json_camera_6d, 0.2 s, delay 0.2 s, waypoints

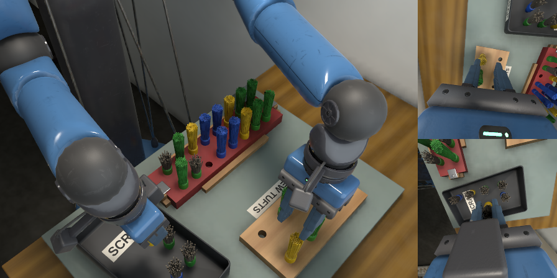R -90 140 659, 17 47 87, 70 56 -44, 22. L 138 128 661, -17 73 66, -70 -56 44, 33. Base. Camera 1549, 0 -62 -78
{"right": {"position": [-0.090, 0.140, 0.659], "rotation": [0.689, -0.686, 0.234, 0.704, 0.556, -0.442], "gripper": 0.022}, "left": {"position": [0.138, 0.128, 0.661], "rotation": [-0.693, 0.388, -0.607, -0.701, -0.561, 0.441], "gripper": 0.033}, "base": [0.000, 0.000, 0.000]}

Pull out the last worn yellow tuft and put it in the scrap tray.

{"right": {"position": [-0.090, 0.142, 0.659], "rotation": [0.696, -0.680, 0.229, 0.696, 0.562, -0.447], "gripper": 0.000}, "left": {"position": [0.140, 0.145, 0.658], "rotation": [-0.689, 0.379, -0.618, -0.704, -0.555, 0.444], "gripper": 0.033}, "base": [0.000, 0.000, 0.000]}
